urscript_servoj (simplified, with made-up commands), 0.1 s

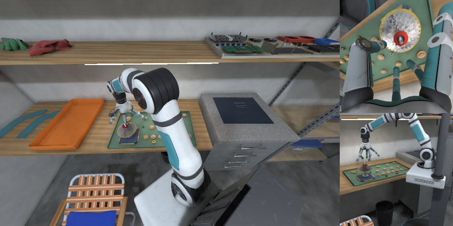R joints -6 23 96 0 62 33, 604 57 200, 0 0 -100, 89 -46 0, 62, tips 0 -48 147, 109 -35 133, 20 28 147, -20 28 147, -112 -36 129. Torso joints 632. Base. Camera 8 139 781, 57 -42 -71, -59 -81 0
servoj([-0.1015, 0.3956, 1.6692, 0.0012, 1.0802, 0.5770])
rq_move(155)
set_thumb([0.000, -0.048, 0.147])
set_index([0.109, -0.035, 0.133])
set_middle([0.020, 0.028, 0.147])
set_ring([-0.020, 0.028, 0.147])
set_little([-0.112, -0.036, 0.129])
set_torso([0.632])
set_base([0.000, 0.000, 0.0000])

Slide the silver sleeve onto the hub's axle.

servoj([-0.0709, 0.4057, 1.6771, 0.0032, 1.0605, 0.4054])
rq_move(189)
set_thumb([0.000, -0.036, 0.147])
set_index([0.112, -0.037, 0.130])
set_middle([0.013, 0.018, 0.147])
set_ring([-0.013, 0.018, 0.147])
set_base([0.000, 0.000, -0.0004])
